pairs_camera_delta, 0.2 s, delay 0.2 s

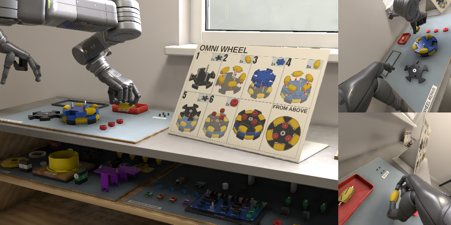R -147 -20 1487, 11 93 36, 93 4 -38, 19, tips 17 23 107, 17 69 108, 6 45 63, -10 42 56, -22 41 51. L -513 -114 1530, 1 98 22, -85 12 -51, 96, tips 16 12 123, 23 -106 124, 6 -106 125, -10 -40 66, -21 -39 60. Base. Camera 361, -1 -98 -22

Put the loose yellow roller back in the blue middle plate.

R: position x=-1 y=-8 z=-2 rotation rx=-0.1 ry=+0.0 rz=+0.1 grip=-15 thumb thumb_x=+1 thumb_y=+12 thumb_z=-4 index index_x=+1 index_y=-11 index_z=-4 middle middle_x=+0 middle_y=+0 middle_z=+0 ring ring_x=-1 ring_y=+1 ring_z=-1 little little_x=+0 little_y=+1 little_z=-1 | L: position x=+0 y=+0 z=+0 thumb thumb_x=+0 thumb_y=+0 thumb_z=+0 middle middle_x=+0 middle_y=+0 middle_z=+0 ring ring_x=+0 ring_y=+0 ring_z=+0 little little_x=+0 little_y=+0 little_z=+0 | base forward=+0 left=+0 turn_left=+0.0
